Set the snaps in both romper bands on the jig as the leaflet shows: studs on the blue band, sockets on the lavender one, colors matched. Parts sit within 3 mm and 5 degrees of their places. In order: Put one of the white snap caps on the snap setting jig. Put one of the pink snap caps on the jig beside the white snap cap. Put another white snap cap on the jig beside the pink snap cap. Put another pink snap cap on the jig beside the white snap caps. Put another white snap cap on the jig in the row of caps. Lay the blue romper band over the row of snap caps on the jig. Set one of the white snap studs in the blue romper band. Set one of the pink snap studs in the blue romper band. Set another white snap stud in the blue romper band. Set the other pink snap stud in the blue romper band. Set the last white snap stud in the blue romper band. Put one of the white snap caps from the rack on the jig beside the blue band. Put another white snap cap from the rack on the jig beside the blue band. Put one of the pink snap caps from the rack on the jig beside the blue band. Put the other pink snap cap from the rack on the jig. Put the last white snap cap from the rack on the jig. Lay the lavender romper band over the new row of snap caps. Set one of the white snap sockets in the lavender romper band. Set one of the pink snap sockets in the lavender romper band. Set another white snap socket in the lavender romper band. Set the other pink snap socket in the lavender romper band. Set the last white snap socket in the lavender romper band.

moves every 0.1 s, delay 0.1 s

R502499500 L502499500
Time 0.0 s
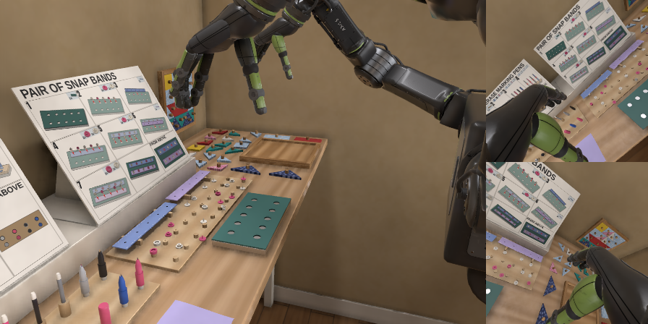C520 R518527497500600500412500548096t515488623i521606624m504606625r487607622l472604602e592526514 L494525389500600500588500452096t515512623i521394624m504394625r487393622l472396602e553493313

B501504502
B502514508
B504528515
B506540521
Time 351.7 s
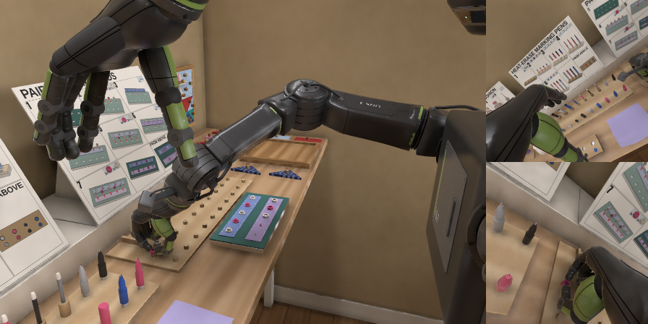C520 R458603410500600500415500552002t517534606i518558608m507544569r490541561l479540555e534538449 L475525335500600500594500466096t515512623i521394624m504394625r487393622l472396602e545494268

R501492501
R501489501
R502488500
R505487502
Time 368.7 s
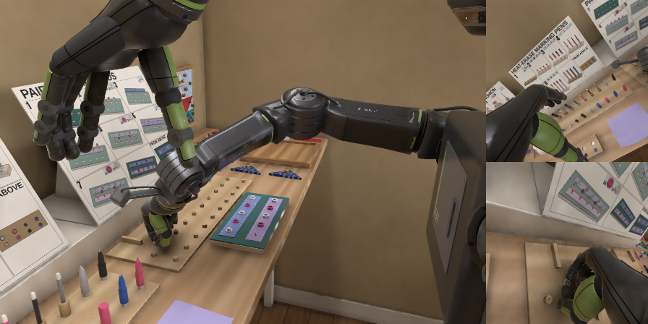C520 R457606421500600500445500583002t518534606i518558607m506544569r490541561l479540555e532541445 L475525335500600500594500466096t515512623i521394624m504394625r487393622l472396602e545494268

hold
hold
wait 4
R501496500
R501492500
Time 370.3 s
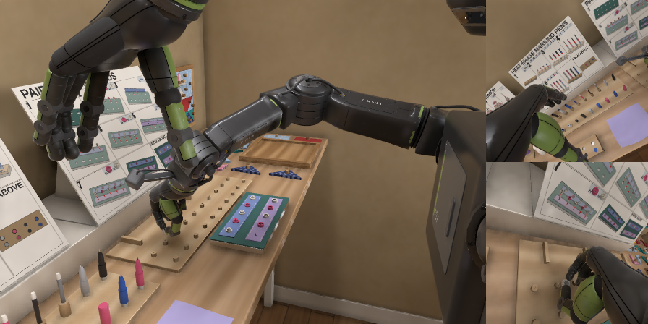C520 R464598421500600500439500579002t517534606i518558607m506544568r490541561l479540555e536535452 L475525335500600500594500466096t515512623i521394624m504394625r487393622l472396602e545494268

R533499502500493500500
R533499503500493500500
R532499504500492499500
R532499503499493499500
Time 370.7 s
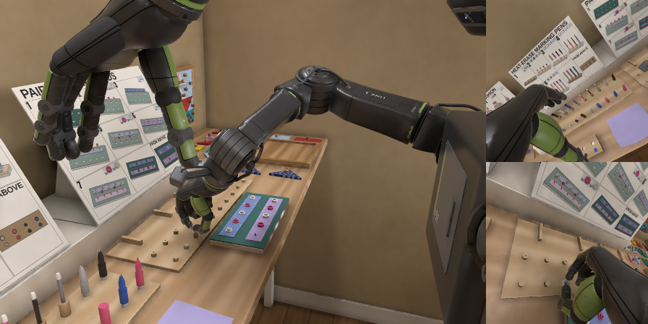C520 R478597422499600500431499572002t517534606i518558607m506544568r490541561l479540555e542532463 L475525335500600500594500466096t515512623i521394624m504394625r487393622l472396602e545494268

R532499503499493500500
R532499503500493500500
R532499503500493499500
R532499504500493499500
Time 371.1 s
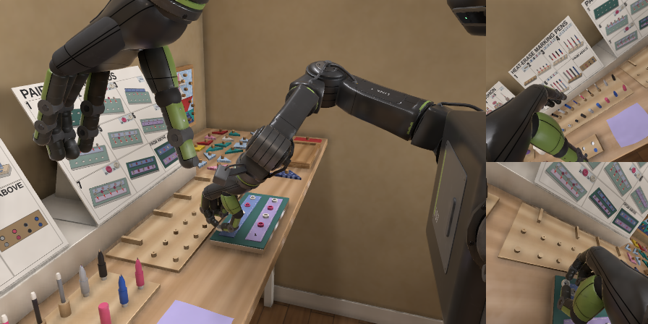C520 R491597423499600500423500564002t517534606i518558607m506544568r490541561l479540555e549530471 L475525335500600500594500466096t515512623i521394624m504394625r487393622l472396602e545494268

R533500504500492500500
R531501504500492500500
R523502503500494499500
R512503502500496499500
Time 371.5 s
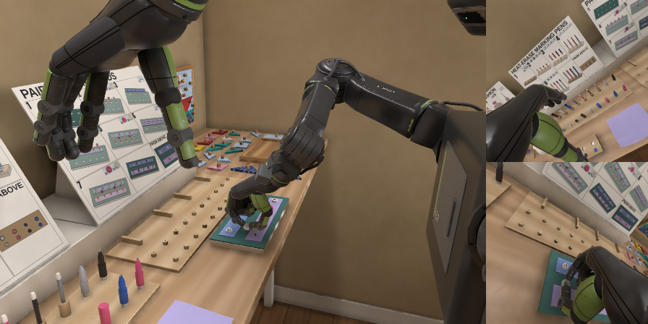C520 R505598424499600500416500555002t517534606i518558607m506544568r490541561l479540555e557529479 L475525335500600500594500466096t515512623i521394624m504394625r487393622l472396602e545494268

R505502501
hold
hold
hold
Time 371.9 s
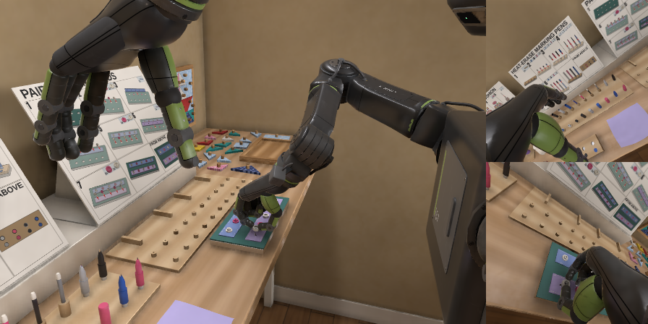C520 R508599425500600500414500552002t517534606i518558607m506544568r490541561l479540555e558530480 L475525335500600500594500466096t515512623i521394624m504394625r487393622l472396602e545494268

R501501500
R500503500
R500503500
R500502500
R501502500
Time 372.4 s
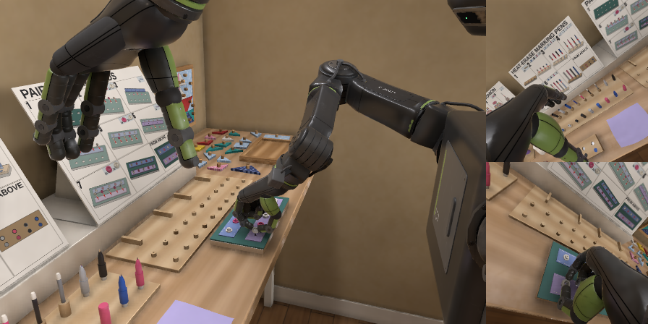C520 R508600425500600500415500552002t517534606i518558607m506544568r490541561l479540555e558531480 L475525335500600500594500466096t515512623i521394624m504394625r487393622l472396602e545494268

hold
hold
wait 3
R501500500
R501501500
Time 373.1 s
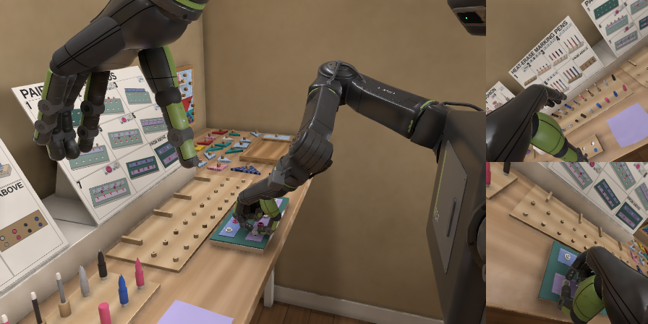C520 R508601424500600500415500552002t517534606i518558607m506544568r490541561l479540555e557531480 L475525335500600500594500466096t515512623i521394624m504394625r487393622l472396602e545494268

R501502501
R501502501
hold
R501501500
